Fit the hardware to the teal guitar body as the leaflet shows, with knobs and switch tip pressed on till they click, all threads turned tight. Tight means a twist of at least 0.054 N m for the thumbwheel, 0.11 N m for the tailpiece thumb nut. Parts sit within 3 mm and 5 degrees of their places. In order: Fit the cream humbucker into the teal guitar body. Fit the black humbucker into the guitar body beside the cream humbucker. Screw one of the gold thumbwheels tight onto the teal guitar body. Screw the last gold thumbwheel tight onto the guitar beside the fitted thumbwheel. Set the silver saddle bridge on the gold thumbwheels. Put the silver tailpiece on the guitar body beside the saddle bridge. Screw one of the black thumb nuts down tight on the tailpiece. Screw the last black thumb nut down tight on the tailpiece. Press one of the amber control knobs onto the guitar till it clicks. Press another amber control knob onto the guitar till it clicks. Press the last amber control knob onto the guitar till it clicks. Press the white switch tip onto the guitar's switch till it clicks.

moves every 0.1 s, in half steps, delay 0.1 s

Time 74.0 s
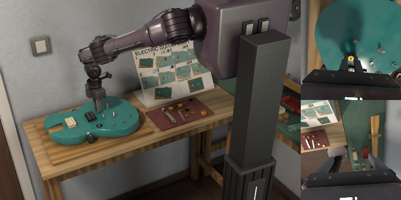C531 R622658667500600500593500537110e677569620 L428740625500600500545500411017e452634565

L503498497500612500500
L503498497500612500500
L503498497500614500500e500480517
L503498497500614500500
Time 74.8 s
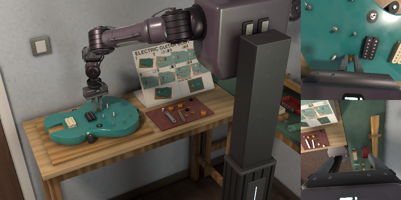C531 R622658667500600500593500537110e677570620 L428740625500600500408500460017e450627568

L503498497500614500500
L503498497500612500500
L503498497500612500500
L503498497500614500500
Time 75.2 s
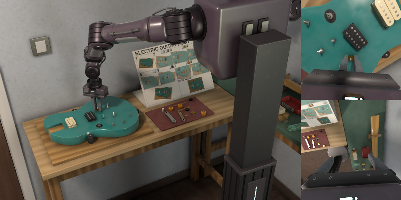C531 R622658667500600500593500537110e677570620 L428740625500600500415500553017e450622571

L503498497500596500500e507480521
L503498497500550500500
L503498497500514500500
hold
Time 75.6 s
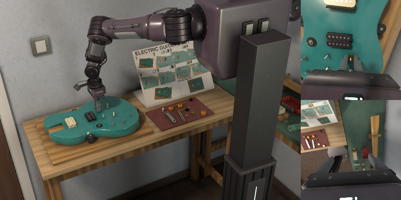C531 R622658667500600500593500537110e677570620 L428740625500600500456500590017e451619574

hold
L503498497500498500510
L503498497500498500509
hold
hold
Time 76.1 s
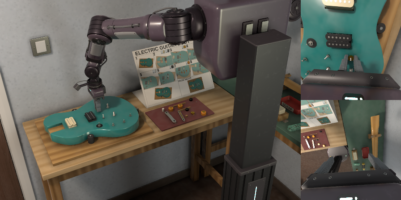C531 R622658667500600500593500537110e677570620 L428740625500600500457500590027e451619574

L500496500501482501500
L500498500500438500500
L500500497501400499500
L500500497500386500500
